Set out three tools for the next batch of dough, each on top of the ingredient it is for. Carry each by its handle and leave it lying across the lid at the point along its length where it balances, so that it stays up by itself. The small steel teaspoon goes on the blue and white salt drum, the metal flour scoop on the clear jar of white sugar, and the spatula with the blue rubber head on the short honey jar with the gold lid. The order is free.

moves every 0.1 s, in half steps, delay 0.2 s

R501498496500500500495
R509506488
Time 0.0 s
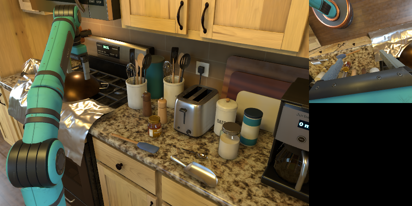C530 R420598491500600500422500562110

R524522475500502498491
R545544459503510497500
R564564445507520496492
R580578439510530492500
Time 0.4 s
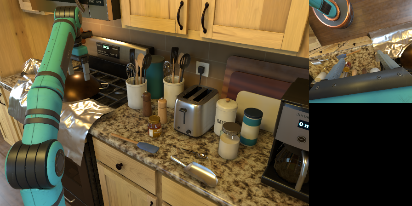C530 R422601489501600500423500563096

R593584436513540489491
R599584439512546484500
R604584442512550482491
R609584448513550480500
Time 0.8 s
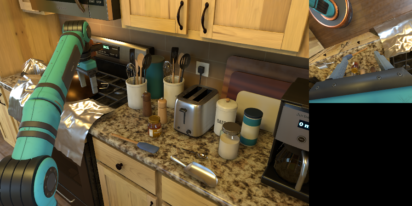C530 R435613480505600505435500576079

R612582452511550480492
R615582455511550480500
R618578460509552480491
R623578465507552479500
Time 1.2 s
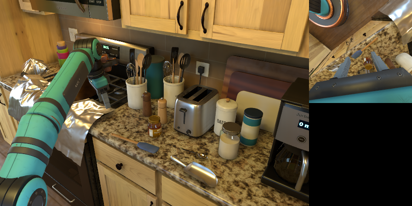C530 R452626473516598508457500590062

R624574472505552479492
R627572477503552478500
R628570481504550476497
R631568486502550476500
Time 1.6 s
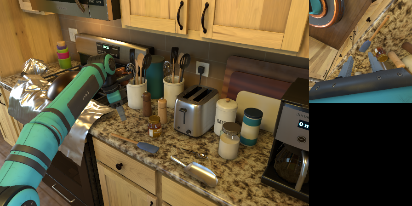C530 R470638468528596505483500599045

R632566490499550477500
R633564494497552477500
R634560499497552477500
R634560499495552476500
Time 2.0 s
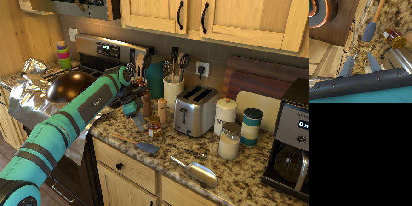C530 R490649467539592496509500600042

R631560500495552478500
R631562500492552480500
R629562502491550479500
R627564501490548481500
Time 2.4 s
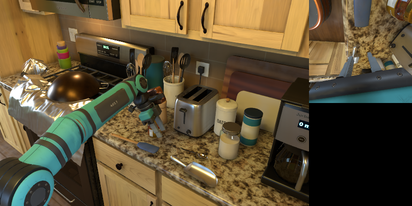C530 R510658467546587482536500593042

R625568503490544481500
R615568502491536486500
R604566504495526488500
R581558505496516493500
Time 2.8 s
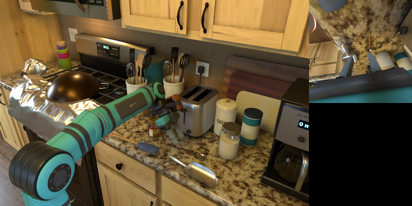C530 R529669467547582467557500582042

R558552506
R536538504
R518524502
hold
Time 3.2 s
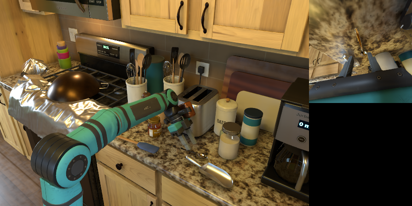C530 R540677468547580462563500578042

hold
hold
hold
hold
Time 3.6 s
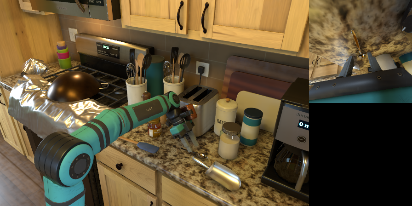C530 R541679468547580462563500578042

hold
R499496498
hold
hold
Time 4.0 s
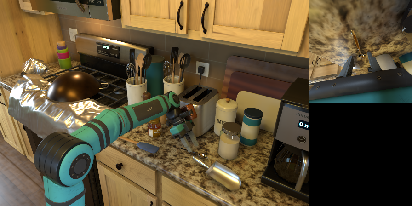C530 R541679468547580462562500578042

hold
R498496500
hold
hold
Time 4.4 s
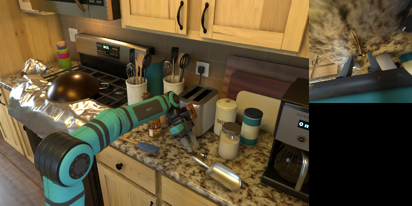C530 R541679468547580462562500578042

R498510500
R498526500
R498536500
R498536501
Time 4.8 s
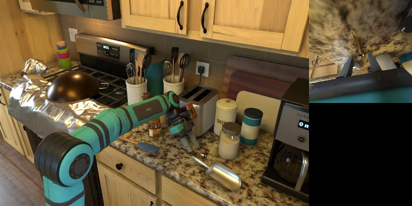C530 R540680468547580462562500578042

R498526500502500500500
R498516500
hold
R498500500500500500460
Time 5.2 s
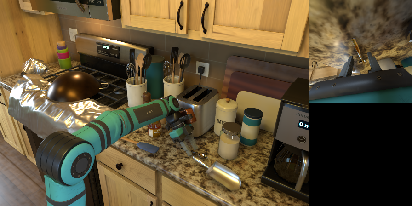C530 R540685469547580462562500578042

R498498500500500500460
R498498500500500500460
hold
hold
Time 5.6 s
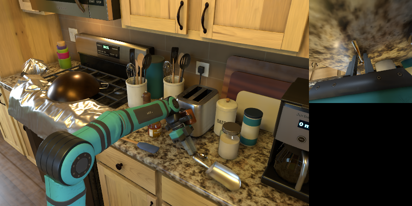C530 R540685469547580463562500578006

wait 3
R494474492
R489448487500498500500
R482412481500490500500
R478388478500478500500
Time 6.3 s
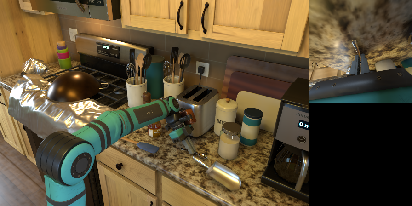C530 R540683468547580463562500578005

R478374478500466500500
R482368481500456500500
R490366483500450498500
R497368487500446498500
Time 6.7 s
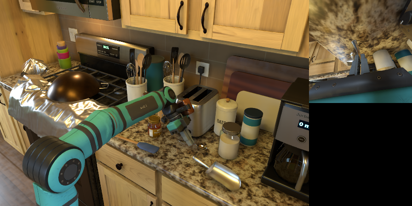C530 R537666466551580470551500586005

R511368490500444498500
R524370495500444500500
R546380505500444500500
R567392512500446500500
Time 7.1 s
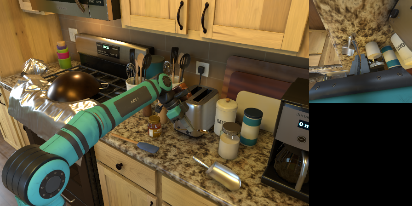C530 R537646464558580485524500597005

R591418524500446498500
R608444532500446498500
R620470539500446498500
R628488543500450498500
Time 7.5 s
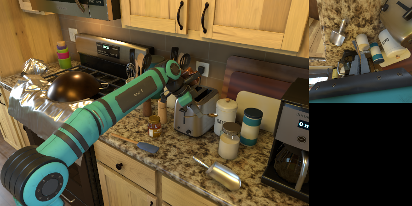C530 R549632467559580502496500600005

R635502544502462499500
R642510544
R648514545
R650514546500496498500
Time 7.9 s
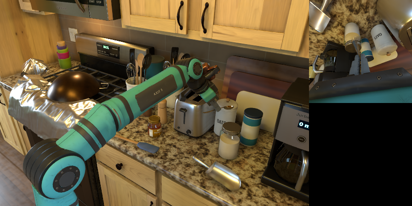C530 R569632474557580516474500597005

R645510549
R637508547
R618512547
R599522542
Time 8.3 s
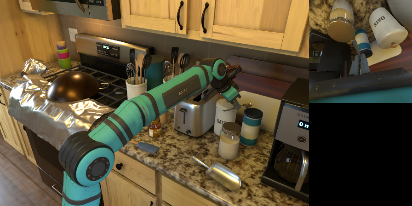C530 R591634481557580517472500596005

R572532534
R548536524
R526526512
hold
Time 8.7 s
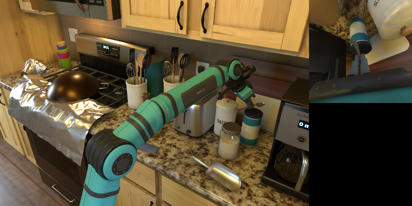C530 R605638487557580517472500596005

hold
R498500500
hold
hold
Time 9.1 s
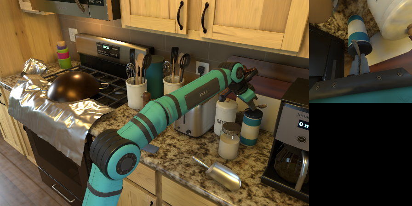C530 R607640488558580517472500596005

hold
hold
R496496499
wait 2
R496504501
R494510501
R494514501500502498500
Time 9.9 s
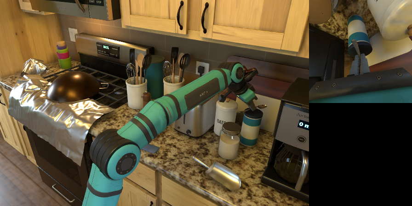C530 R607641488558580517472500596005

R494512499
R496508499
R496504499500500500537
hold
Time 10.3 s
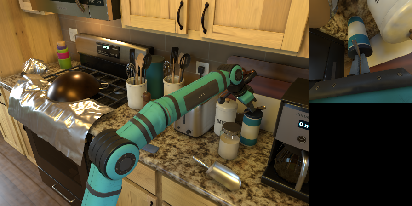C530 R606643488558580516473500596005

hold
hold
hold
hold
